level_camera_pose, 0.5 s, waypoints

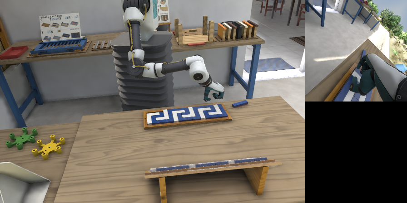R 263 665 1062, -2 100 3, 95 1 30, 16, tips 17 25 106, 17 69 107, 7 44 74, -10 40 66, -22 39 59. Base. Camera 1536, -4 52 85, 100 8 0
R566666515498600503595501530016t500500500i500500500m500500500r500500500l500500500 B500500500

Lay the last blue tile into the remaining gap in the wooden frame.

R581666517500600502595501468017l500500499
